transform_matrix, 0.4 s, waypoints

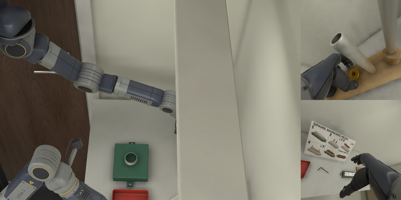R 566 -174 402, 0 0 -100, 100 0 0, 96, tips 15 -12 123, 21 106 124, 4 106 125, -13 107 122, -28 104 102. L 666 415 38, 0 0 -100, -89 -45 0, 52, tips 15 -13 124, 24 -80 125, 6 -80 125, -9 -40 66, -21 -39 60. Base. Camera 918 -650 1664, -24 56 -79, 91 42 2
right matrix: 0.000 1.000 -0.002 0.566 1.000 0.000 -0.001 -0.174 -0.001 -0.002 -1.000 0.402; gripper: 0.096; thumb: 0.015 -0.012 0.123; index: 0.021 0.106 0.124; middle: 0.004 0.106 0.125; ring: -0.013 0.107 0.122; little: -0.028 0.104 0.102
left matrix: 0.454 -0.891 -0.002 0.666 -0.891 -0.454 0.002 0.415 -0.003 0.001 -1.000 0.038; gripper: 0.052; thumb: 0.015 -0.013 0.124; index: 0.024 -0.080 0.125; middle: 0.006 -0.080 0.125; ring: -0.009 -0.040 0.066; little: -0.021 -0.039 0.060
base: 0.000 0.000 0.000

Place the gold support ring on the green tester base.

right matrix: 0.000 1.000 -0.001 0.566 1.000 0.000 0.000 -0.174 0.000 -0.001 -1.000 0.402
left matrix: 0.454 -0.891 -0.003 0.666 -0.891 -0.454 0.002 0.414 -0.003 0.002 -1.000 0.030; gripper: 0.051; ring: -0.010 -0.041 0.066
